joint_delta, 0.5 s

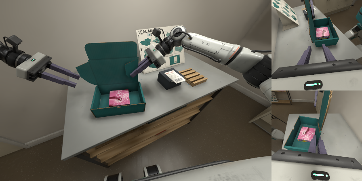R joints 89 42 -82 79 -51 66 -58, 545 -67 137, 0 77 -64, 100 -1 -1, 8. L joints 92 53 -88 68 -41 82 -78, 541 220 135, -2 -77 -64, -100 2 1, 50. Torso joints 250. Base. Head -10 46. Camera 149 -14 420, 69 -12 -72, -17 -98 0

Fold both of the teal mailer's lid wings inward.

R501502499506495493505492 L506396511371488525494500 B500500500 E501500
